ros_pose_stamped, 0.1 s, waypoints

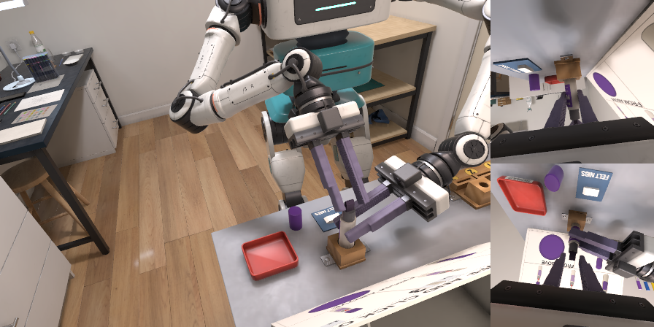R 578 -123 151, 70 12 -71, -16 99 0, 34. L 578 -126 81, 21 -92 -33, 97 22 0, 27. Base. Camera 947 -297 540, -81 1 -59, 12 98 -14
right_pose: {position: {x: 0.5775, y: -0.1235, z: 0.1510}, orientation: {x: -0.075, y: 0.921, z: 0.032, w: 0.381}}
right_gripper: {position: 0.0338}
left_pose: {position: {x: 0.5776, y: -0.1264, z: 0.0815}, orientation: {x: 0.508, y: 0.637, z: -0.360, w: 0.454}}
left_gripper: {position: 0.0265}
base: {forward: 0.0000, left: 0.0000, turn_left: 0.000}

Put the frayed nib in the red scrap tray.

right_pose: {position: {x: 0.5776, y: -0.1235, z: 0.1513}, orientation: {x: -0.079, y: 0.921, z: 0.034, w: 0.381}}
right_gripper: {position: 0.0000}
left_pose: {position: {x: 0.5774, y: -0.1263, z: 0.0817}, orientation: {x: 0.507, y: 0.636, z: -0.364, w: 0.454}}
left_gripper: {position: 0.0000}
base: {forward: -0.0002, left: 0.0000, turn_left: 0.000}
